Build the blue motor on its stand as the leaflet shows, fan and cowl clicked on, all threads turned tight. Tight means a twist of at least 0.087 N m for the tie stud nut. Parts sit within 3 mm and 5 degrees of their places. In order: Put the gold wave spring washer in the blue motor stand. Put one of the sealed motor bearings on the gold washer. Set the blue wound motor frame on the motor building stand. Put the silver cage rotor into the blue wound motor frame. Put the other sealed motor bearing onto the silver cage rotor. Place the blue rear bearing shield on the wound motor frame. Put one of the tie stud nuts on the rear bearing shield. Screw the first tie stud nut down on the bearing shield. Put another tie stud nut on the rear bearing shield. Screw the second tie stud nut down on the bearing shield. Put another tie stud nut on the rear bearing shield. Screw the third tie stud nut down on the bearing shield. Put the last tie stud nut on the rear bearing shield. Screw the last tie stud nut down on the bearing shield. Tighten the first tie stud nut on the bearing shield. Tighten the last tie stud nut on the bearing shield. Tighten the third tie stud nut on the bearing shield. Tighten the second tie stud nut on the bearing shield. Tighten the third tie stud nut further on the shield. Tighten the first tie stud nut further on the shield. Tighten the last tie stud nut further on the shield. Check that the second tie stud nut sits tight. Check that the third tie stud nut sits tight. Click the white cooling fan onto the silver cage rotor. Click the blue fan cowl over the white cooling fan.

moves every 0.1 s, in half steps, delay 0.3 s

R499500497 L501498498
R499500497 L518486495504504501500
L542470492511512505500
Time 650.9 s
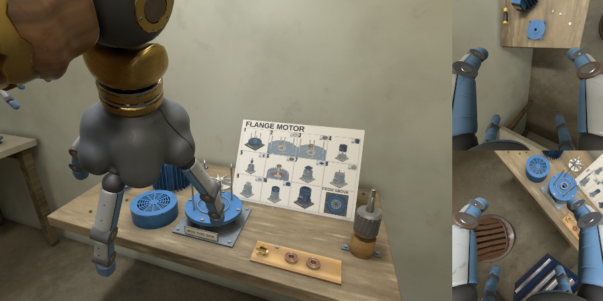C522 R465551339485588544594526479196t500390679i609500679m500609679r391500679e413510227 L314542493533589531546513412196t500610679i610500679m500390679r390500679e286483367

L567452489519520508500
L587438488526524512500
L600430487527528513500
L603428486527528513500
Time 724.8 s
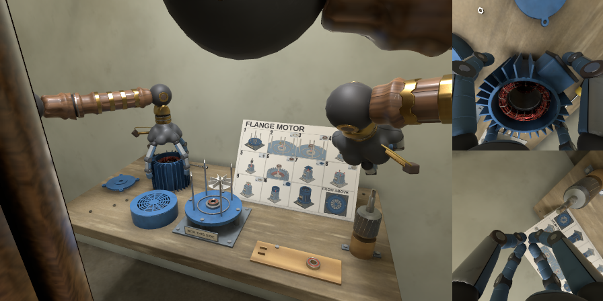C522 R585567407554557562416527548013t500484679i517500679m500516679r483500679e607496283 L437618502500600500420500559176t500599679i596500679m500404679r404500679e349542443

Lt500501500i496500500m500499500r504500500
Li496500500m500499500r504500500
Li496500500r504500500
Li496500500r504500500
Li496500500r504500500
Li495500500r504500500
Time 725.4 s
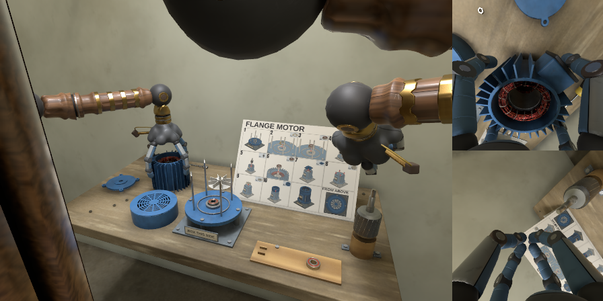C522 R585567407554557562416527548013t500484679i517500679m500516679r483500679e607496283 L437618502500600500420500559171t500597679i589500679m500406679r411500679e349542443

Li495500500r505500500
Li500500499r505500500
Li501500500r505500500
Lt500488500i488500500m500511501r511500500
Lt500469500i462500497m500538500r534500497
Lt500454497i441500488m500561493r556500487
Lt500451495i438499483m500569488r562500482
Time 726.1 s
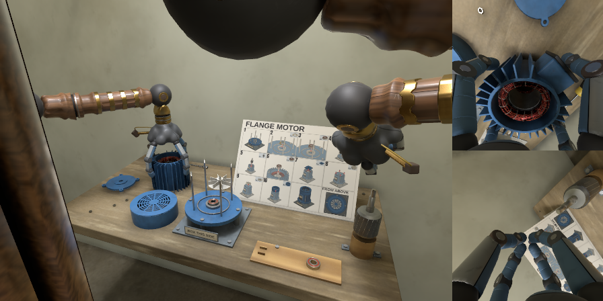C522 R585567407554557562416527548013t500484679i517500679m500516679r483500679e607496283 L436618502500600500420500559171t500597679i585500679m500406679r418500679e349542443

L499494497i443500484m500570487r557501483
L499476497i446501485r554502484
L501454496m500568489e498476513
L501420498i445502484r555502484
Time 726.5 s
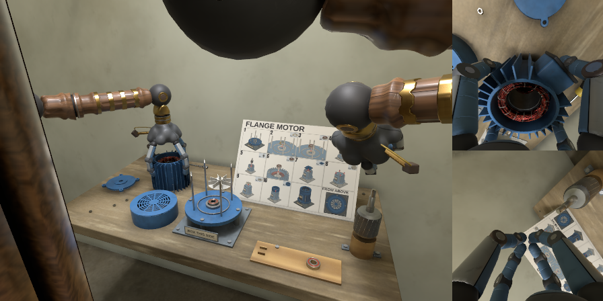C522 R585567407554557562416527548013t500484679i517500679m500516679r483500679e607496283 L436618502500600500420501559164t500591679i574499679m500408679r427498679e349542443

L499392502
L498356499
L501350496500498500500
L510362485500488500500e507452526
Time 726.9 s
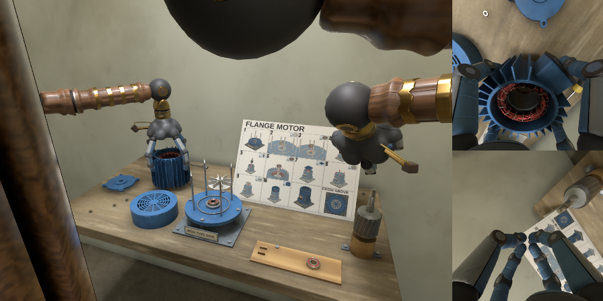C522 R585567407554558561416527548013t500484679i517500679m500516679r483500679e607496283 L436611502500600500420500559164t500590678i573498679m500407679r428497679e348540445

L521382468500476500500e506444528
L536392449500462500500e506432530
L546402434500450500500e511422534
L555418421498444499500e525448528
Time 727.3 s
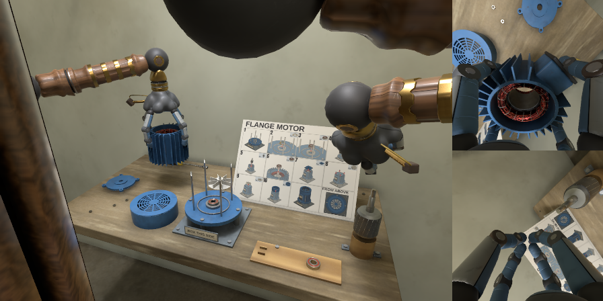C522 R585567407554557562416527548013t500484679i517500679m500516679r483500679e607496283 L438585499500600500416500554164t500590678i573498679m499407679r428497679e347530449

L555430417498438499500e534480520
L557440413498436499500e548498518
L560444413498434499500e554504516
L560450413498436499500e557506516
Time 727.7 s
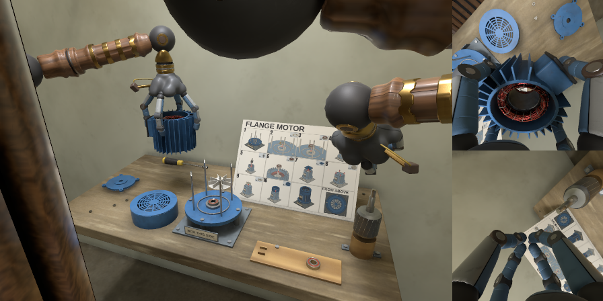C522 R585567407554557562416527548013t500484679i517500679m500516679r483500679e607496283 L448569485500600501402500517164t500590678i573498679m499407679r428497679e348518454

L557454413498436499500e562506515
L556456415498436499500e568506514
L556456415500436500500e573508513
L556456415500438500500e576504512
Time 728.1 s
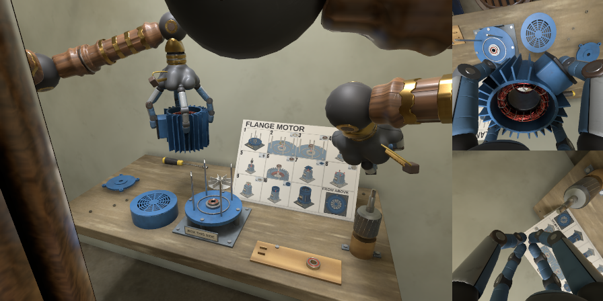C522 R585567407554558562416527548013t500484679i517500679m500516679r483500679e607496283 L461562467500600500405500468164t500590678i573498679m499407679r428497679e359520457

L556458415498438499500e577500510
L553474420498440499500e563480513
L550500425500444500500e549446520
L533520447500460500500e523440520
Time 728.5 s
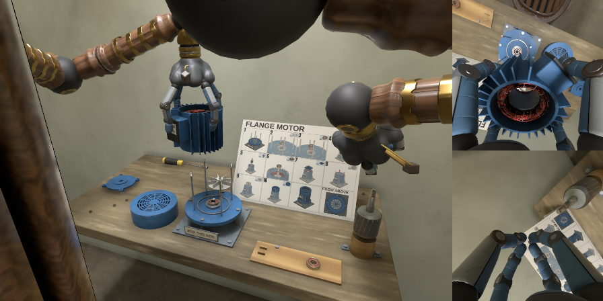C522 R585567407554558562416527548013t500484679i517500679m500516679r483500679e607496283 L473556449500600501432500427164t500590678i573498679m500407679r428497679e374522459

L513532473498482499500e498458513
L499522494e491476506
L494500501499500497500e493486503
Le498488503
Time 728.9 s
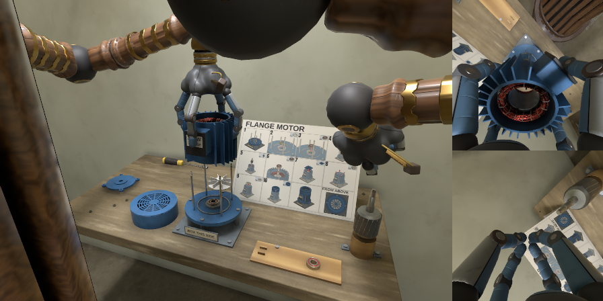C522 R586568406554558562416527548013t500484679i517500679m500516679r483500679e607496283 L483561435499600500462500407164t500590678i573498679m500407679r428497679e385515462

hold
hold
L497490498502500501500e502482504
L497506498e497468508
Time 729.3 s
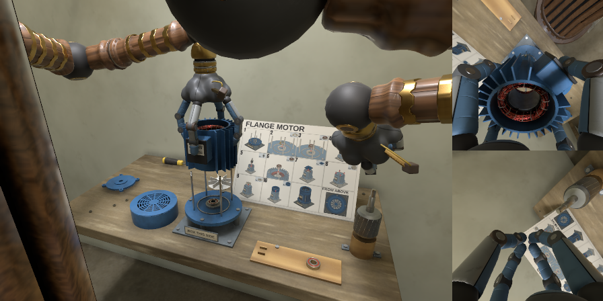C522 R585567407554558562416527548013t500484679i517500679m500516679r483500679e607496283 L483565435500600500463500407164t500590678i573498679m500407679r428497679e384513463

L497510498e494468508
L494504498e498486503
L496494499e499494502
L497486498e502496501
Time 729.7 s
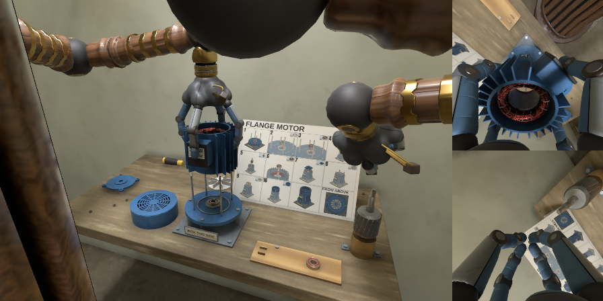C522 R585567407554558562416527548013t500484679i517500679m500516679r483500679e607496283 L483568435500600501463500407164t500590678i573498679m500407679r428497679e384511463

Le502494501
hold
hold
L497500498e500504500
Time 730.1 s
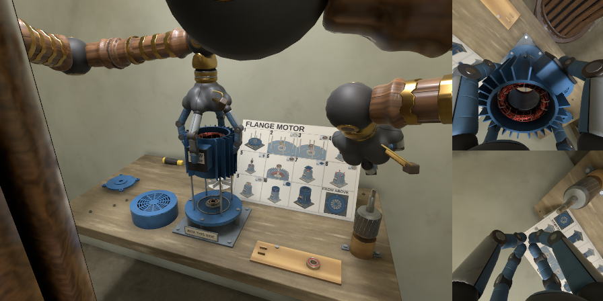C522 R585567407554558562416527548013t500484679i517500679m500516679r483500679e607496283 L483571435500600501463500407164t500590678i573498679m500407679r428497679e383510463

L497524498e499516497
L497544498503500499500e499524494
L496548499e497526493
L497548498e496528492
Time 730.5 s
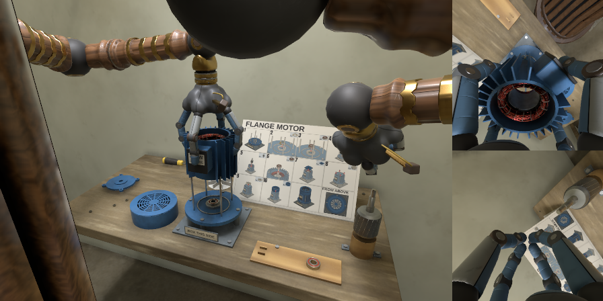C522 R585567407554558562416527548013t500484679i517500679m500516679r483500679e607496283 L483573435500600500463500407164t500590678i573498679m500407679r428497679e383511463

L497548498e498528492
L497544498e498524492
L497540498e497520493
L497520498e499510497
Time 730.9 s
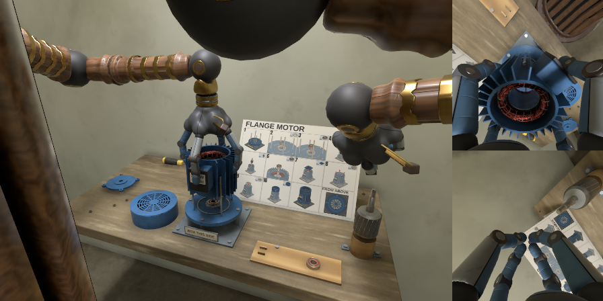C522 R585567407554558562416527548013t500484679i517500679m500516679r483500679e607496283 L483588435500600501463501407164t500590678i573498679m500407679r428497679e382518461

Le500500500
Le501492503
Le502490504
Le502492504
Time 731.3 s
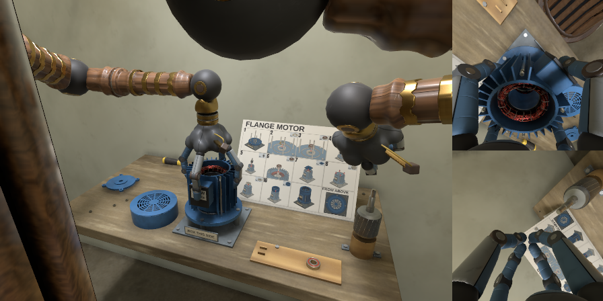C522 R585568407554558562416527548013t500484679i517500679m500516679r483500679e607496283 L482599435500600501463501407164t500590678i573498679m500407679r428497679e381524459

Le501494503
Le503494502
L497486498501502498500e502496501
L497494498499502497500e500498500
L497498498e501502498
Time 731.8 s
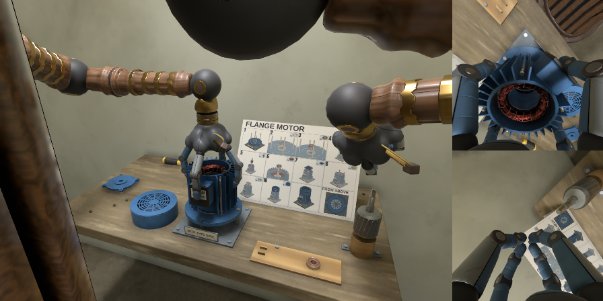C522 R585567407554558562416527548013t500484679i517500679m500516679r483500679e607496283 L482598435500600502463501407164t500590678i573498679m500407679r428497679e381524459

L498498499e503502499
L497500498e503502499
L497500498e503502499
L498502499e504504498
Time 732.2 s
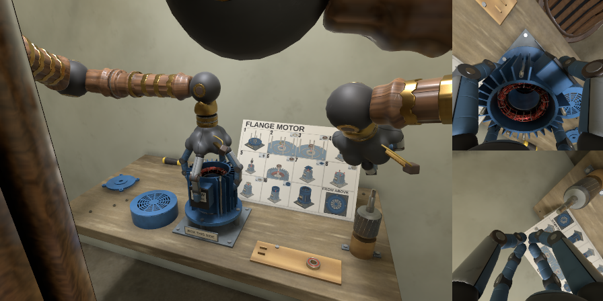C522 R585567407554558562416527548013t500484679i517500679m500516679r483500679e607496283 L482601435501600501462501407164t500590678i573498679m500407679r428497679e381525459

L497502501e503500499
L498500503e503500499
Le501504498
Le501504498
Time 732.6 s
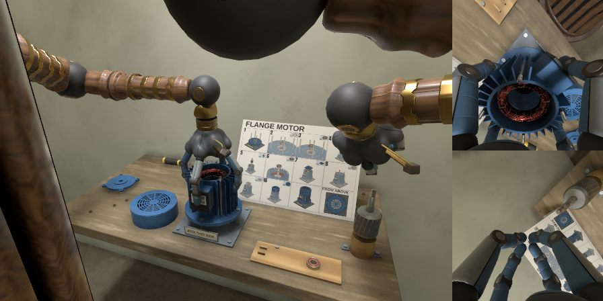C522 R585567406554557562416527548013t500484679i517500679m500516679r483500679e607496283 L482602434501600503462503407164t500590678i573498679m499407679r428498679e381526458

Le500502500
Le500502500
L498492503e500500500
L498482503e502494501
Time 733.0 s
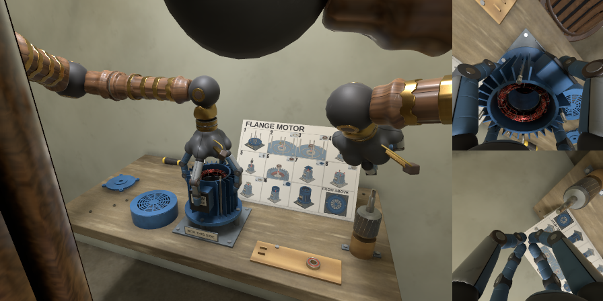C522 R585567406554557562416527548013t500484679i517500679m500516679r483500679e607496284 L482602434501600504462504407164t500591678i573498679m499407679r428498679e381526458

L498472503e501490503
L499464502e501486506
L498464499e501486506
L496472495e502488504
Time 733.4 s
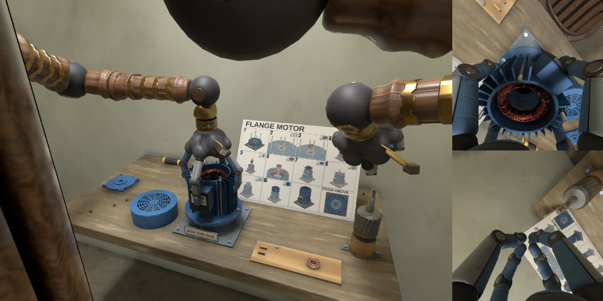C522 R585568407554558562416527548013t500484679i517500679m500516679r483500679e607496283 L482602434501600503462504407164t500591678i573498679m499407679r428498679e381526459

Le503492502
Le503494502
Le503494502
Le503492502
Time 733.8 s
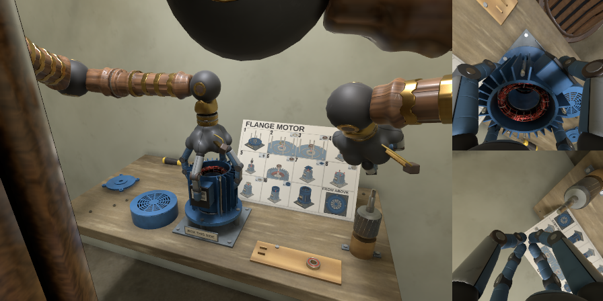C522 R586567407554558562416527548013t500484679i517500679m500516679r483500679e607496283 L483599435501600501462502407164t500590678i573498679m500407679r428497679e381525459

Le503492502
L495484497e503494502
L493490496500498500500e504498501
L495494497e503500499
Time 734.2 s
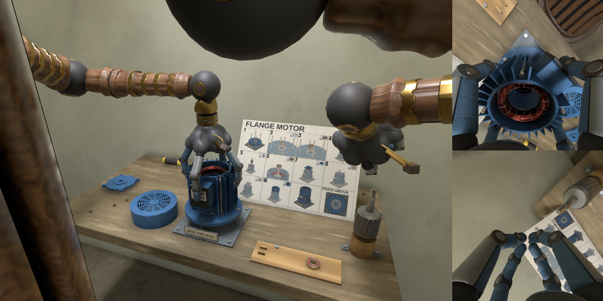C522 R585567407554558562416527548013t500484679i517500679m500516679r483500679e607496283 L483599435501600501462501407164t500590678i573498679m500407679r428497679e381525459

L497496498e506500499
L497498498e503500499
L497500498e506502499
L497496498e504500501
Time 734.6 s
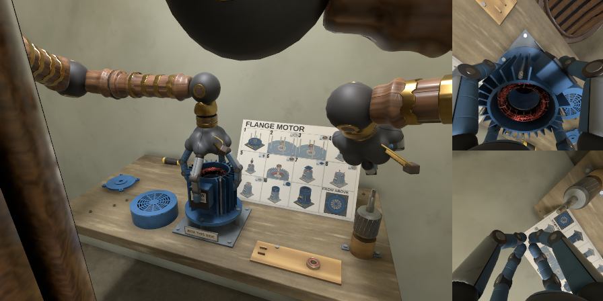C522 R585567407554558562416527548013t500484679i517500679m500516679r483500679e607496283 L482601435501600501463501407164t500590678i573498679m500407679r428497679e380526459

Le500500500
hold
hold
L498482499500500500500
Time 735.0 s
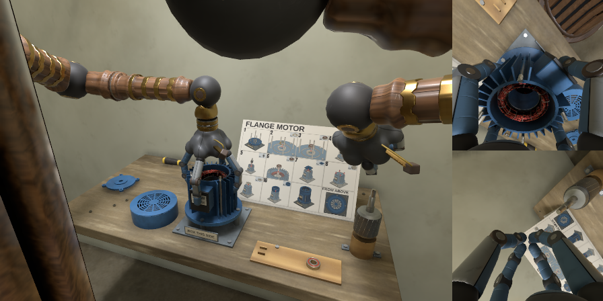C522 R585567406554557562416527548013t500484679i517500679m500516679r483500679e607496283 L482603434500600502463502407164t500590678i573498679m500407679r428497679e381526458

hold
hold
L497482498
hold
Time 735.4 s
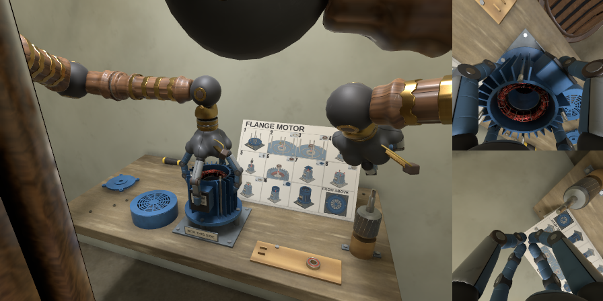C522 R585568407554558562416527548013t500484679i517500679m500516679r483500679e607496283 L482602435500600502463502407164t500590678i573498679m500407679r428497679e381526458

L497480498
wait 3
L497498498t500472501i465501494m500544499r534502494
Lt500495501i494500500m500507501r506500500
Lt500501500i501500500m500499500r499500500
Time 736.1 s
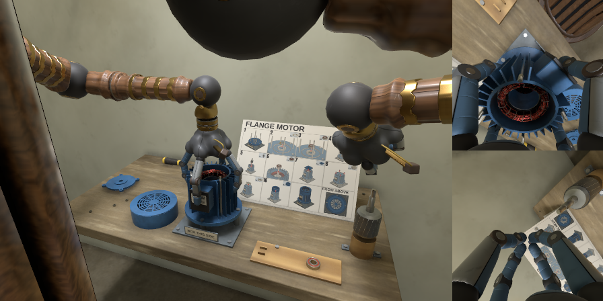C522 R585567407554558562416527548013t500484679i517500679m500516679r483500679e607496283 L482602435500600502463502407164t500590678i573498679m500407679r428497679e381526458

Lt500501500i501500500m500499500r499500500
Lt500502500i502501500m500499501r498501500
Lt500502500i503501500m500499501r497501500
Lt500505500i512501500m500494500r488502500
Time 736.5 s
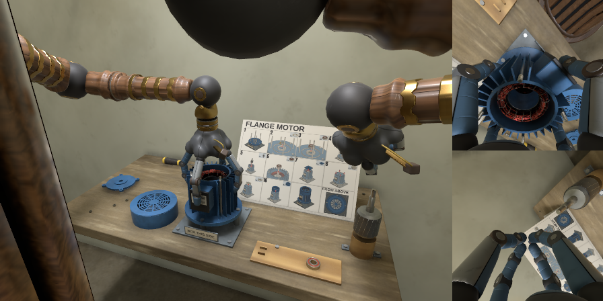C522 R585567406554557562416527548013t500484679i517500679m500516679r483500679e607496283 L482602434500600502463502407169t500592678i574497679m500404679r427497679e381526458

Lt500508500i526502499m500487499r473503499
Lt500510500i537503497r462504497
Lt500510500i546504494r453504494
Lt500505500i547504490m500499500
Li508501498r496500499
